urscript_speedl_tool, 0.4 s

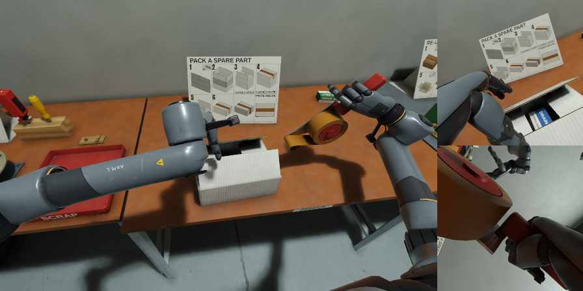R 369 309 546, -43 -18 89, -80 -38 -46, 0, tips 30 73 97, 27 82 126, 6 32 77, -11 23 73. L -12 406 413, 29 95 12, 18 7 -98, 91, tips 17 7 124, 29 -101 125, 6 -100 125, -17 -100 121. Base. Head -14 46. Camera 1444, 0 72 70, 100 0 0

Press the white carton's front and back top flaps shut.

speedl(in_tool([0.030, -0.005, 0.001, 0.00, 0.06, 0.00]), a=5) # right
rq_move(255) # right
set_thumb([0.000, 0.000, 0.000]) # right
set_index([0.000, 0.000, 0.000]) # right
set_middle([0.000, 0.000, 0.000]) # right
set_ring([0.000, 0.000, 0.000]) # right
speedl(in_tool([-0.020, 0.000, 0.042, 0.00, 0.00, 0.00]), a=5) # left
rq_move(14) # left
set_thumb([0.000, 0.000, 0.000]) # left
set_index([0.000, 0.000, 0.000]) # left
set_middle([0.000, 0.000, 0.000]) # left
set_ring([0.000, 0.000, 0.000]) # left
set_base([0.000, 0.000, 0.000])
set_head([0.00, 0.00])
